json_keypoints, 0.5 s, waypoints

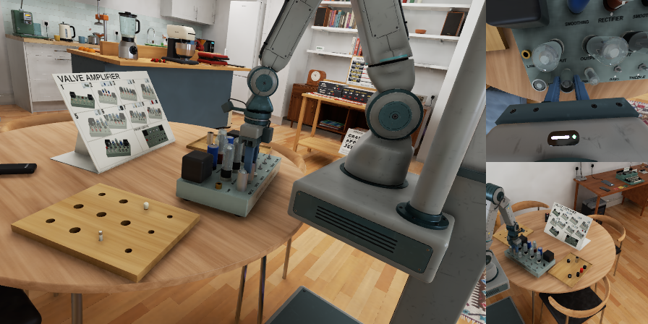R 329 162 838, 0 0 -100, 33 -94 0, 26. Base. Camera -99 772 1128, 56 -75 -35, -77 -63 13
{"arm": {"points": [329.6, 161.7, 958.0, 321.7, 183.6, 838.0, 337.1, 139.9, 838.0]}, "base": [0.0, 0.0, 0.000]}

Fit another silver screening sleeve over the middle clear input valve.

{"arm": {"points": [329.6, 162.1, 950.6, 326.1, 171.5, 830.6, 332.7, 152.7, 830.6]}, "base": [0.1, 0.0, 0.000]}
